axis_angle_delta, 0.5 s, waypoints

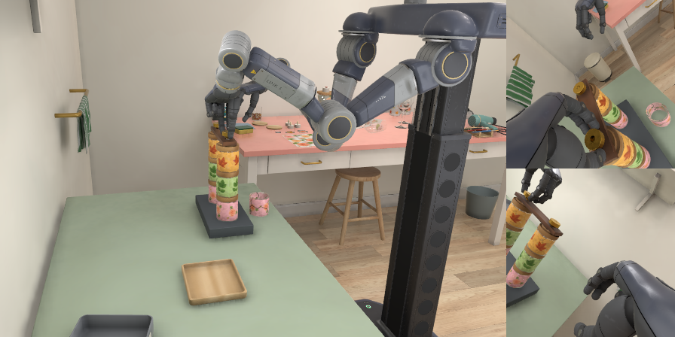R 465 -269 1045, 39 18 -90, 83 36 43, 40, tips 15 19 124, 24 74 125, 6 74 125, -10 40 66, -22 39 59. L 581 57 1074, -1 0 -100, -2 100 0, 27, tips 16 -26 124, 24 -67 126, 6 -68 125, -10 -43 56, -22 -42 51. Base. Camera 838 1118 1344, -28 -91 -32, -96 28 3

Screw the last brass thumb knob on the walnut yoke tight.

right position: 0.0 0.0 0.0; rotation: -0.85 -0.51 -0.16 0.1; gripper: 4.0; thumb: 0.0 0.0 0.0; index: 0.0 0.0 0.0; middle: 0.0 0.0 0.0; ring: 0.0 0.0 0.0; little: 0.0 0.0 0.0
left position: -0.1 0.1 0.3; rotation: 0.00 0.00 1.00 63.0; gripper: 3.4; thumb: -0.1 0.3 0.0; index: -0.1 -0.4 0.0; middle: 0.0 -0.3 0.0; ring: 0.0 0.2 0.6; little: 0.1 0.2 0.6
base: 0.0 0.0 0.0
